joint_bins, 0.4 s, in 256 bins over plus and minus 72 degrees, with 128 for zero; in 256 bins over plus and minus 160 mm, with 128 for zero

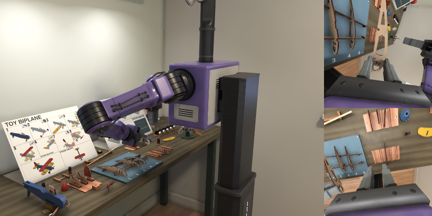R joints 84 48 86 119 50 102 40, 417 -135 192, 0 -1 -100, 0 -100 1, 26. L joints 60 65 82 123 119 27 6, 353 47 149, 1 -88 -47, 3 -47 88, 33. Torso joints 828. Base. Camera -497 1136 628, 55 -81 -22, -83 -56 1

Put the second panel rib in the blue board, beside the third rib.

133 107 131 119 131 134 136 71 104 133 149 117 163 154 73 80 128 128 128 128
